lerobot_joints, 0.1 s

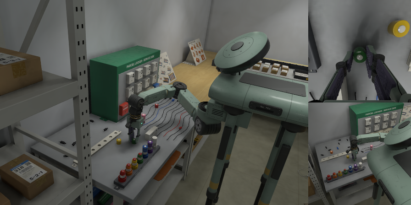R joints 45 97 -83 123 -80 92 -12, 610 115 31, 0 0 -100, 100 -1 0, 27. Torso joints 592. Base. Camera -9 1142 857, 40 -81 -43, -88 -48 8
{"j1.pos": 45.4, "j2.pos": 96.9, "j3.pos": -83.0, "j4.pos": 122.9, "j5.pos": -80.3, "j6.pos": 92.2, "j7.pos": -11.6, "grip.pos": 23, "t1.pos": 592.1, "forward.pos": 0.0, "left.pos": 0.0, "turn_left.pos": 0.0}

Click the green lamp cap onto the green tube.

{"j1.pos": 45.2, "j2.pos": 97.4, "j3.pos": -81.0, "j4.pos": 122.5, "j5.pos": -78.9, "j6.pos": 93.7, "j7.pos": -11.4, "grip.pos": 16, "t1.pos": 592.3, "forward.pos": 0.1, "left.pos": 0.0, "turn_left.pos": 0.0}
